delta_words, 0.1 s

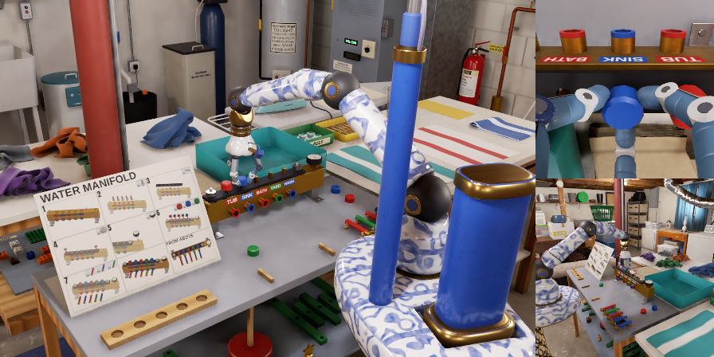R -69 715 1555, 0 100 0, -99 0 -14, 25, tips 0 -22 145, 17 10 145, -17 11 145. Base. Camera 856, 1 41 91, 100 -2 0

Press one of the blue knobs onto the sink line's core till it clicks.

R right 1 up 3 away 1 tipaway 0 close 15t500520491i476486486m523485486 B500500500
